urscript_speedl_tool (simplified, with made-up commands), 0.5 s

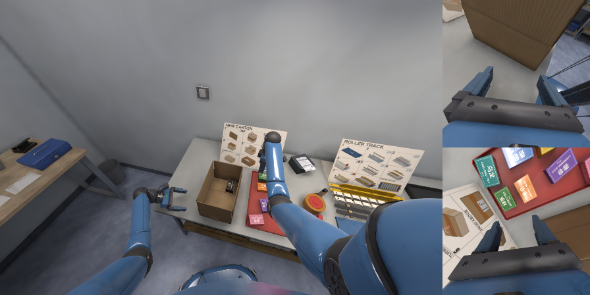R 249 710 532, -1 100 1, -47 0 -88, 66. L -209 806 368, 84 53 11, 13 0 -99, 94. Base. Camera 881, 0 72 70, 100 0 0

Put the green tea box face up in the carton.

right: speedl(in_tool([0.057, -0.059, 0.118, -0.02, 0.02, -0.46]), a=5)
right: rq_move(77)
left: speedl(in_tool([0.000, 0.000, 0.000, 0.00, 0.00, 0.00]), a=5)
left: rq_move(1)
set_base([0.000, 0.000, 0.000])
